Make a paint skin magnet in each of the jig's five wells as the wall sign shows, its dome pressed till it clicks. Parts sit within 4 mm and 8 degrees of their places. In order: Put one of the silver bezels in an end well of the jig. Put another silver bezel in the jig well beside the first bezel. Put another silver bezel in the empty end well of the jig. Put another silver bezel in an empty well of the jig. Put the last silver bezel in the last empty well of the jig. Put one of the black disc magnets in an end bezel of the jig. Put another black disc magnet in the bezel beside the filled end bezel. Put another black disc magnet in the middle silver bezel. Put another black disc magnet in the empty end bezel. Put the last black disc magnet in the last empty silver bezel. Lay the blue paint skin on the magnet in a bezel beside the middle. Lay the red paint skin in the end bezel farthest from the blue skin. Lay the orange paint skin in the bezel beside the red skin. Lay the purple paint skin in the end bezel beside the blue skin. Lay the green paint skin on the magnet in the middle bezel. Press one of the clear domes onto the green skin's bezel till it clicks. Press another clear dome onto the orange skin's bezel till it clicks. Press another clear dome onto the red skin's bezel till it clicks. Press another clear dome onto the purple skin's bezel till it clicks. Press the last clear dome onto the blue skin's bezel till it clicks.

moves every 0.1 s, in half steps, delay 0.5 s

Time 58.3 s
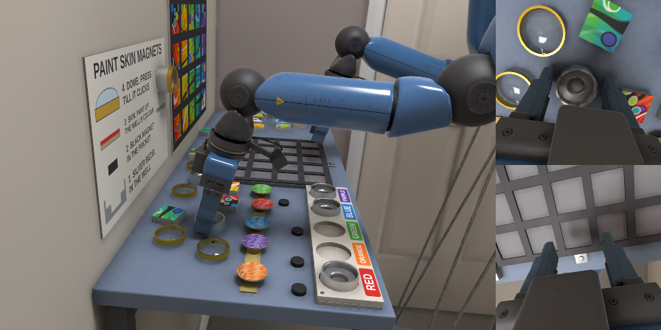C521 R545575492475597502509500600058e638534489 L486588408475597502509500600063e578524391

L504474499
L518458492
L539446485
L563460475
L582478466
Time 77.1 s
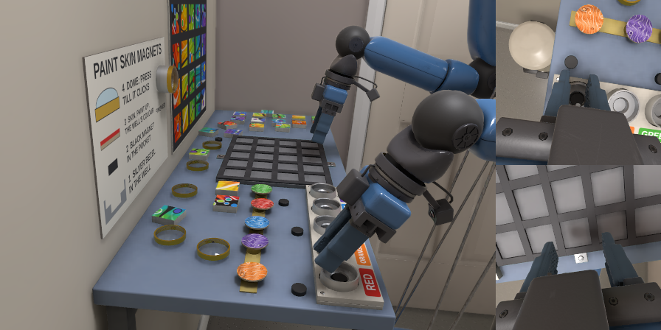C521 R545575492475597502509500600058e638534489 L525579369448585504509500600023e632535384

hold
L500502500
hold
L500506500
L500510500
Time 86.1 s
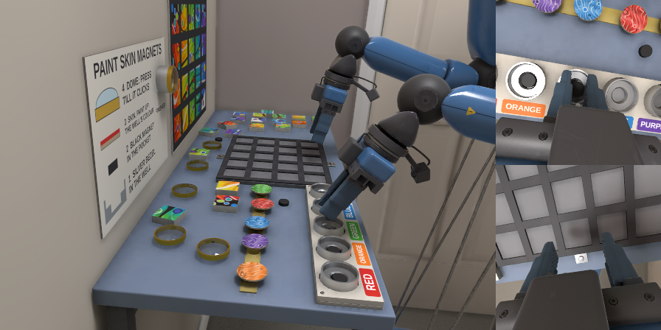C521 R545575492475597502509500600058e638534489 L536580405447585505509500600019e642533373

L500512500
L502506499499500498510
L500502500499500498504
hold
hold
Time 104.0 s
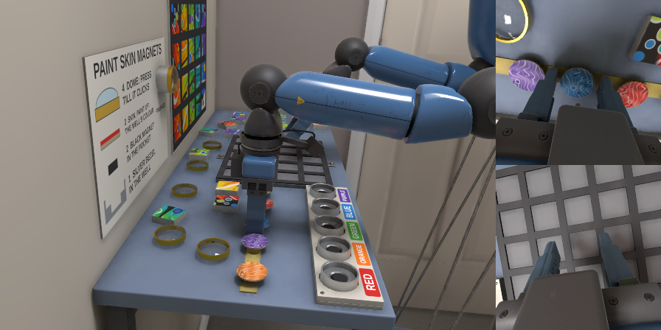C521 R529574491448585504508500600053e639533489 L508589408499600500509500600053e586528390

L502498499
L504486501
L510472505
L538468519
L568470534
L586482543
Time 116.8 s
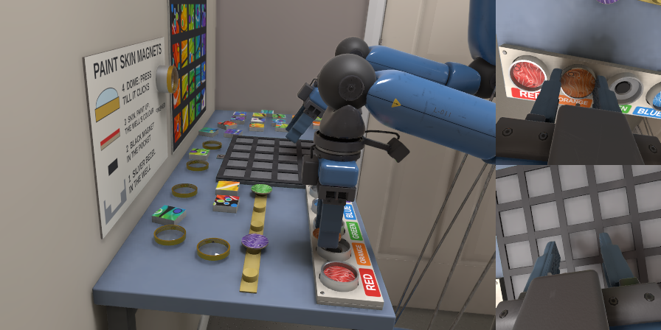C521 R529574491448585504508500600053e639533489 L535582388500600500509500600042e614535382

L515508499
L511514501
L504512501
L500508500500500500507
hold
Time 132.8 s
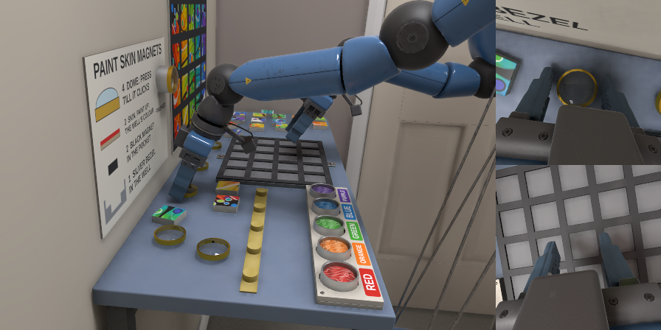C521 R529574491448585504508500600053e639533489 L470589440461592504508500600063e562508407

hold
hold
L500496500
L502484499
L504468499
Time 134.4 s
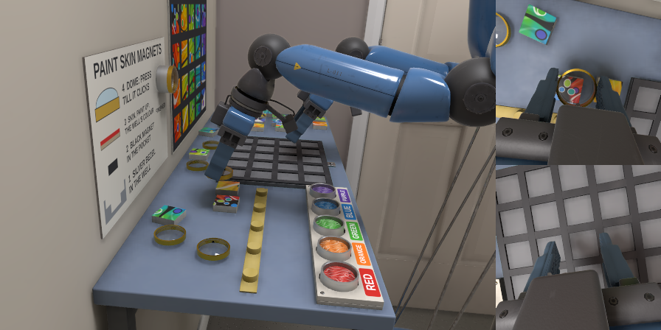C521 R529574491448585504508500600053e639533489 L493574428461592503509500600050e589529395

L597502449
L586510454
L570518462
L544522475
L521522489
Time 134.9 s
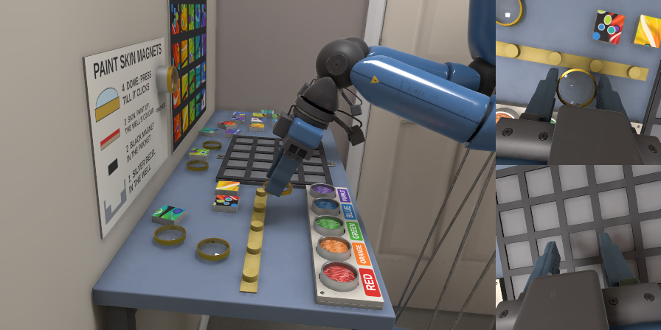C521 R529574491448585504508500600053e639533489 L520575414461592503509500600050e616535383

L508516497
L502506499
hold
hold
L500504500
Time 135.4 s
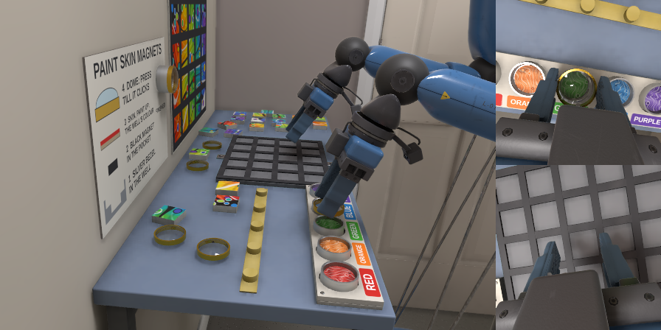C521 R529574491448585504508500600053e639533489 L536579405461592503508500600050e634535377

L500510500
L500514500
L500514500502500499500
L500508500
L500506500
L500510500
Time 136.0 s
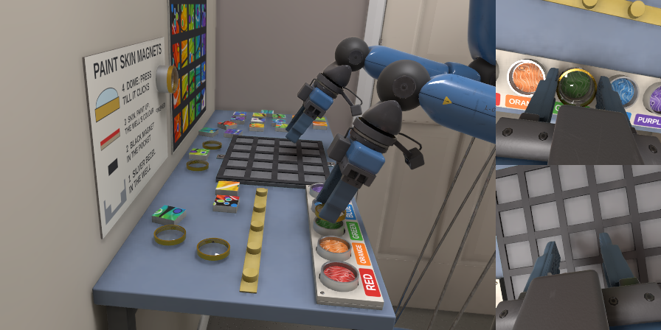C521 R529574491448585504508500600053e639533489 L536580405461592503508500600050e634534377

L500516500
L500524500
L500530500
hold
L500530500
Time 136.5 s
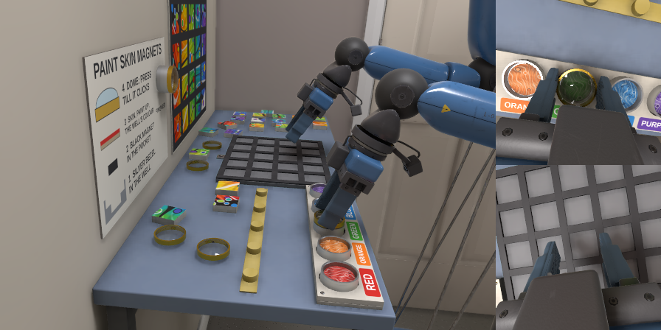C521 R529574491448585504508500600053e639533489 L536583405461592504508500600050e634534377

hold
hold
L500516500
L500504500501500497510
L500502500499500498509
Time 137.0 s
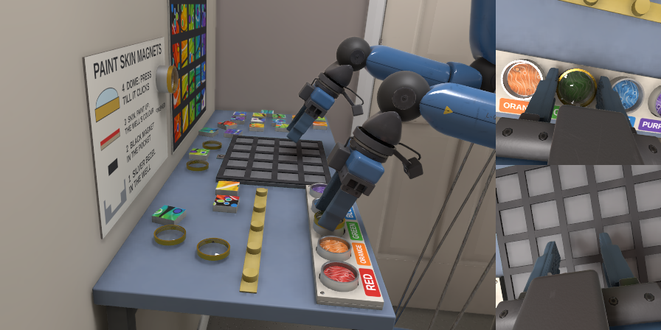C521 R530574491448585504508500600053e639533489 L536584405460592503508500600050e634534377

hold
L500502500
hold
hold
hold
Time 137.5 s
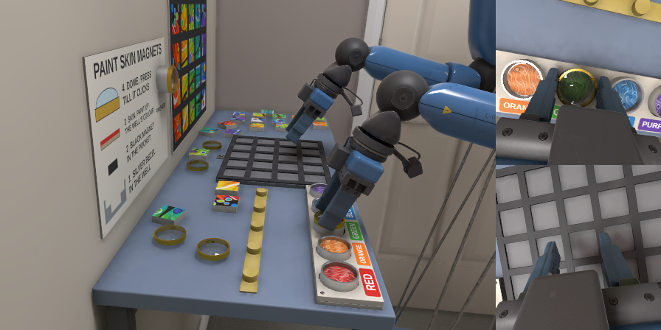C521 R529574491448585504509500600053e639534489 L536583405461592503508500600050e635534377

hold
L498484501
L491470499500504500504
L460466494500510500500
L427470491500516500500
L404482490499520498500
L395494489499522498500
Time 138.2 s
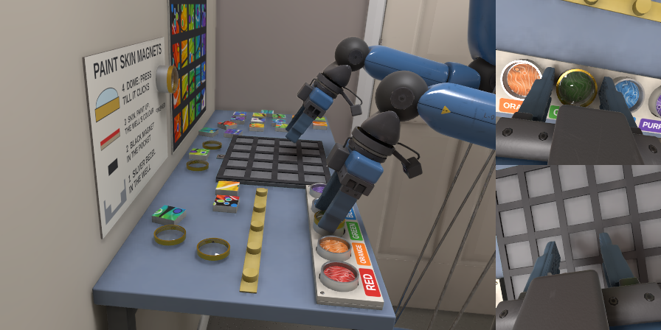C521 R529574491448585504508500600053e639533489 L536583405461592503508500600059e634534377

L393498489500522500500
L393500489501524502500
L395498489501524502500
L394498487500522500500
L395500489500522500500
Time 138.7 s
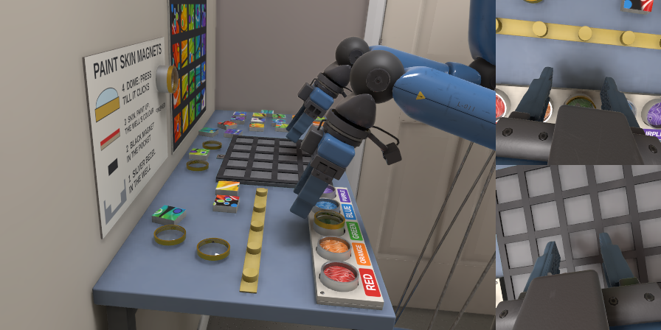C521 R529574491448585504509500600053e639533489 L519576404462592508522500598063e615535383

L398502490500522500500
L415512491500518500500
L434520491499514503500
L461524496499510503500
L485520499
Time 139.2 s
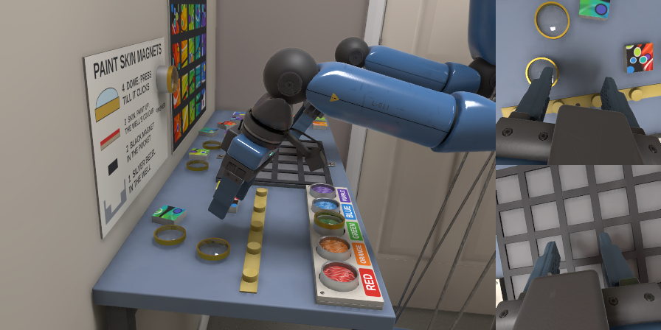C521 R529574491448585505509500600053e639533489 L489576400465592517543500590063e586528384

L498512501500500500500
hold
hold
hold
hold
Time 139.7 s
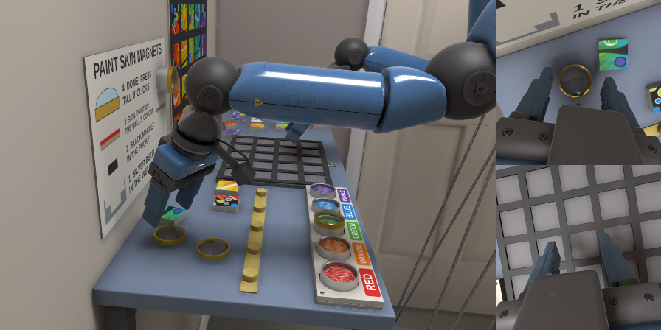C521 R529574491448585504508500600053e639533489 L471581398468592522556500583063e569519383

L502510499
L503520501
L501524502
L500524500
L500520500
L500512500
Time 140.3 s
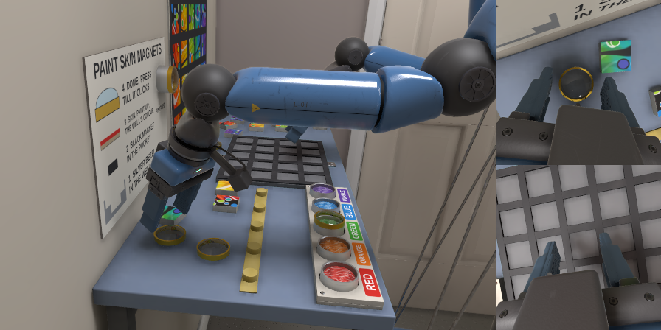C521 R529574491448585504508500600053e639533489 L471582398467592522555500583063e569519383

hold
hold
L500500500500500500477
hold
hold
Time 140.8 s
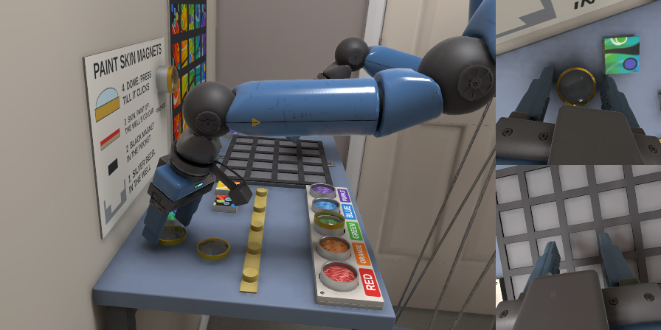C521 R529574491448585504508500600053e639533489 L471588398468592522555500583063e568518383

hold
hold
hold
L500496500
L502486499
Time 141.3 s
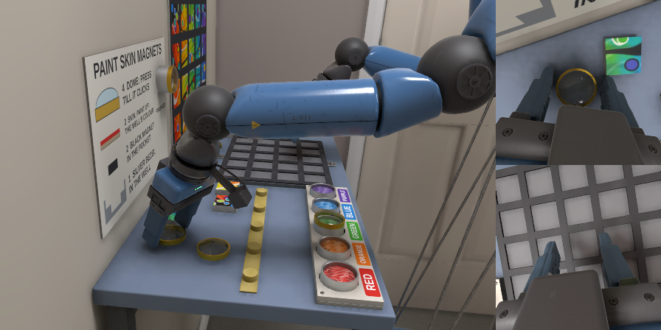C521 R529574491448585504508500600053e639533489 L471589398468592522555500583051e568518383

L504472499
L516452497500498500500
L534438495500496500500
L563448492500494500500
L587468488500490500500
L596488485500488500500
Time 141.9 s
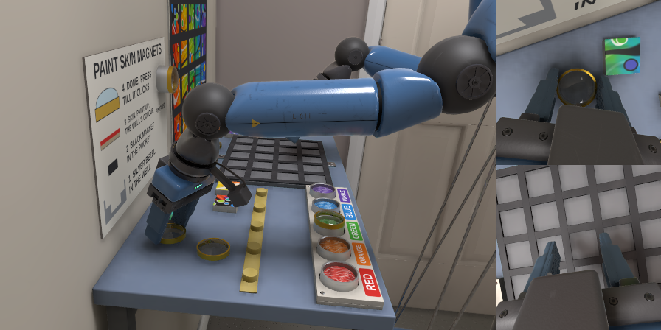C521 R529574491448585504508500600053e639533489 L471587398468592522555500583050e569519383

L598498484500490500500
L598502484502490499500
L599502486501490497500
L601502485499490498500
L601502485500488500500
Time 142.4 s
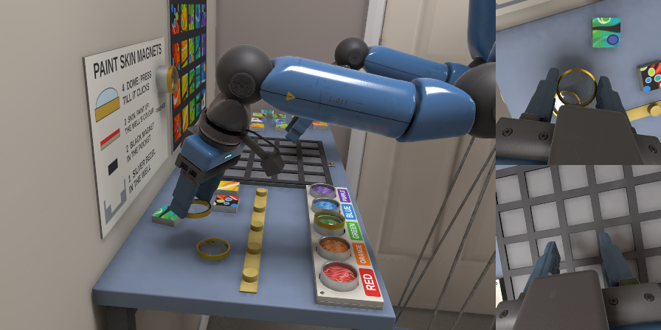C521 R529574491448585504508500600053e639533489 L486575396466592519550500587050e589529382

L599502486500488500500
L592504486500490500500
L576514487499492498500
L558520491499494498500
L534520495
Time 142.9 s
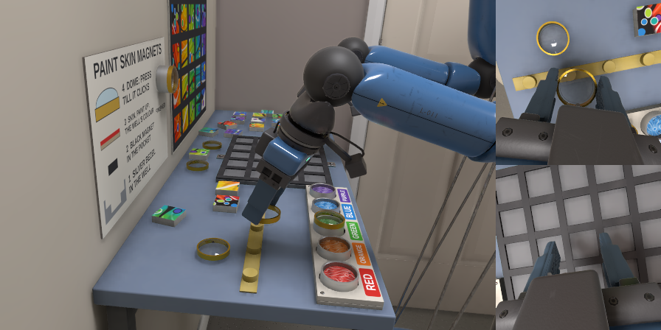C521 R529574491448585504508500600053e639533489 L514575392464592516541500591050e616535381

L514518497500498500500
L502512499
L500504500
hold
hold
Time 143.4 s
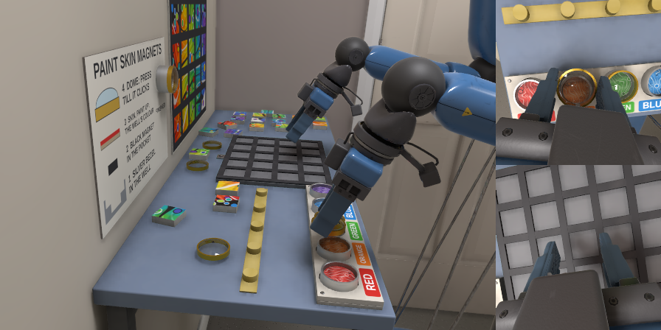C521 R529574491448585504508500600053e639533489 L535578389463592513533500594050e636534381

L500504500
L500510500
L500514500
L502514499
L502510499
L500506500
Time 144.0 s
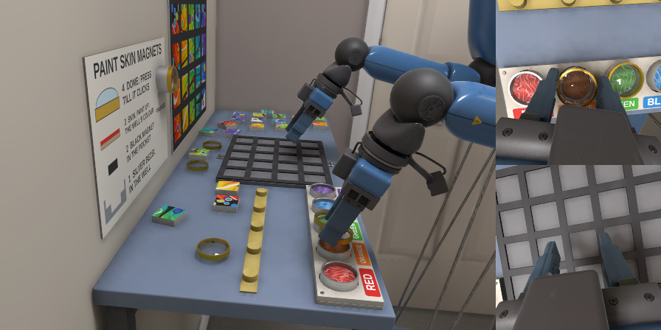C521 R529574491448585504508500600053e639533489 L535580388463592513533500594050e637534382

L500510500
L500516500
L500524500
L500530500
L502532499
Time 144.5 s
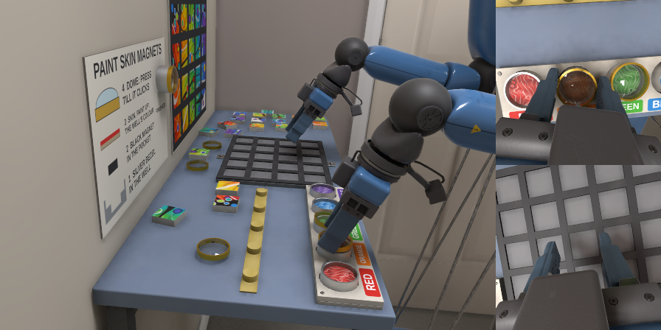C521 R529574491448585504508500600053e639533489 L536583388463592513533500594050e637534382

hold
hold
hold
L500516500
L500504500499500496510
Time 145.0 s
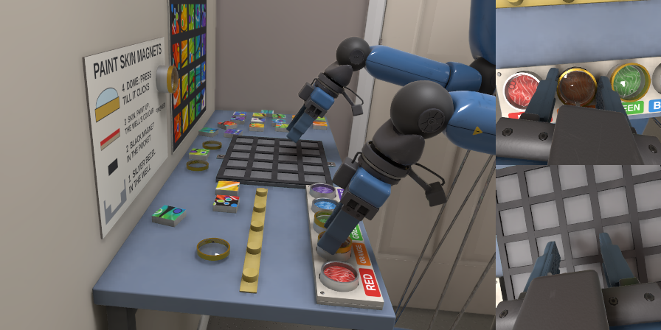C521 R530574491447585504508500600053e639533489 L535583388461591513533501594050e637534382

L500502500499500498509
hold
hold
hold
hold
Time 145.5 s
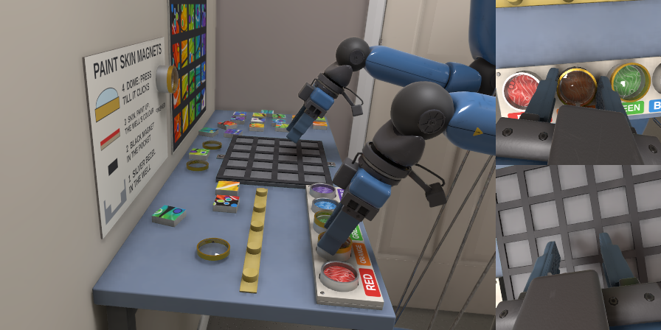C521 R529574491448585504509500600053e639533489 L535583388462592513533500594050e637534382

hold
hold
hold
L500486500
L496474499499500498504
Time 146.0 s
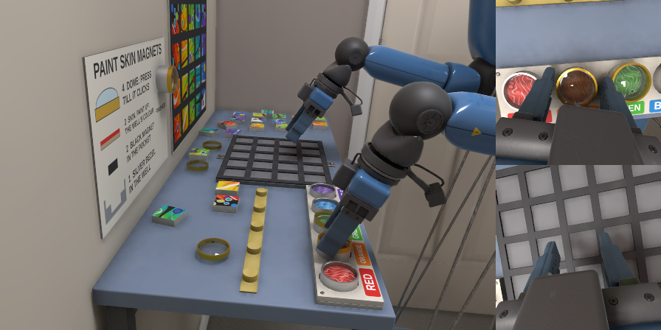C521 R529574491448585504508500600053e639533489 L536584389462592513533500594059e637534381

L473470501501496496500
L441472501500492494500
L418482500497488492500
L407494499497486492500
L403498501499484492500
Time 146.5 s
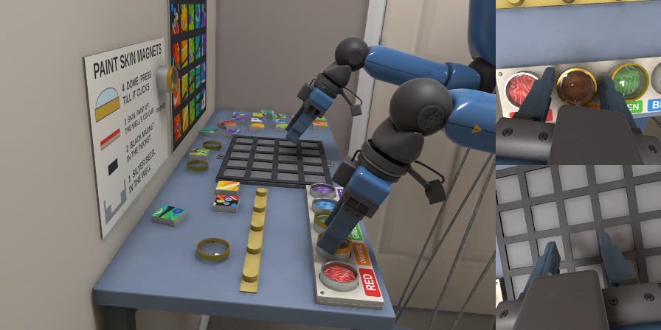C521 R529574491448585504508500600053e639533489 L535581388463592512533500594059e636534381

L403498499499484490500
L405500500497486491500
L409504499497486492500
L424512500498488494500
L443520500499492496500
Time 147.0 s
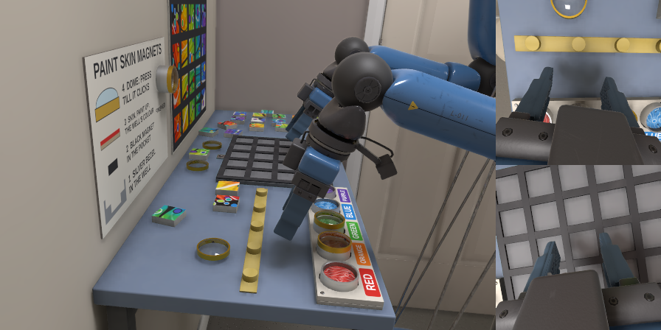C521 R529574491448585505509500600053e639533489 L513577388468595508521499598063e611535382

L470522499499496498500
L489518499500498500500
L500510500
hold
L500500500
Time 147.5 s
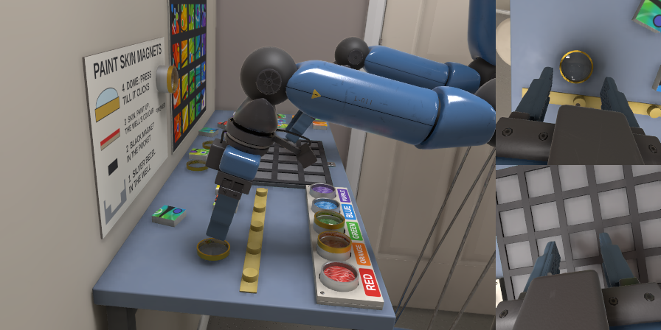C521 R529574491448585504509500600053e639533489 L491580388475597502510500600063e585528383

hold
L500502500
L500508500
L500516500
L500524500
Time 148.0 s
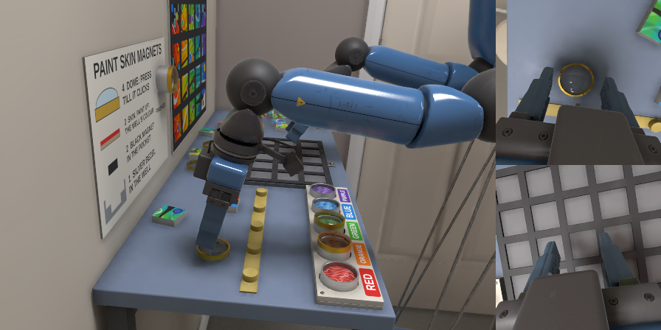C521 R529574491448585504508500600053e639533489 L489582388475597502509500600063e584527383

L500526500
L500520500
L500510500
L500504500
hold
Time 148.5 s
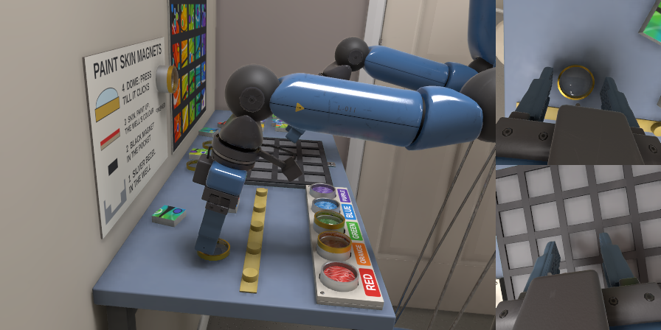C521 R529574491448585504508500600053e639533489 L489586388475597502509500600063e584527383

hold
L502500499500500500477
hold
hold
L500498500
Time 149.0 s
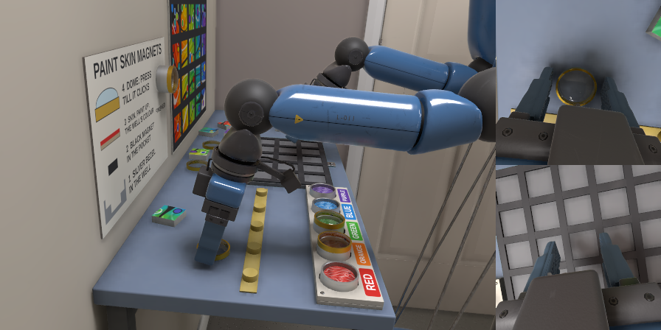C521 R529574491448585504508500600053e639533489 L489589388475597502509500600063e583527383

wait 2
L500498500
L500486500
L504468499
L521448493
L541436484
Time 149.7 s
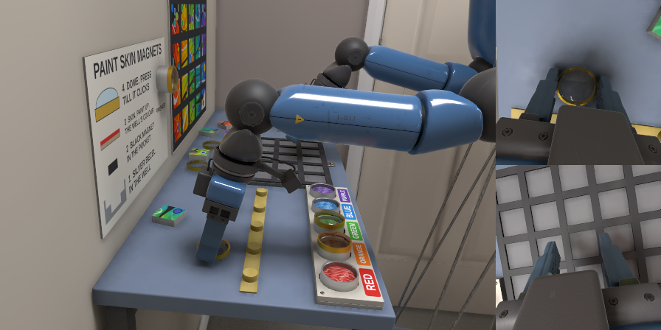C521 R529574491448585504508500600053e639533489 L489589388475597502509500600050e584527383

L567450473
L588474466
L599490461
L601498460
L601504460
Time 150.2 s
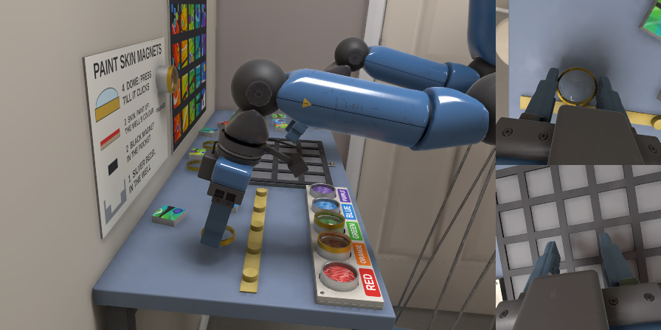C521 R529574491448585504508500600053e639533489 L494579387475597502509500600050e588529382

L595506464
L582512468
L563518475
L537522485
L517520494
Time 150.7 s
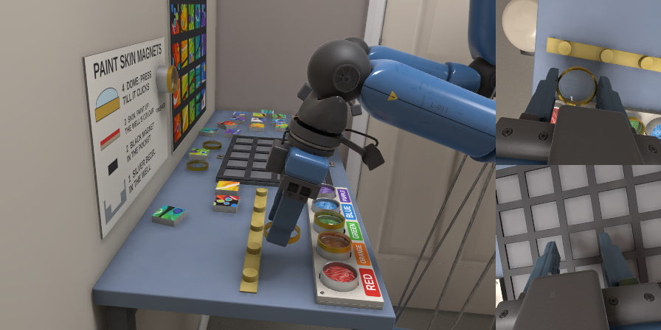C521 R529574491448585504508500600053e639533489 L520575376475597503509500600050e612535381

L506512498
hold
hold
hold
L500504500
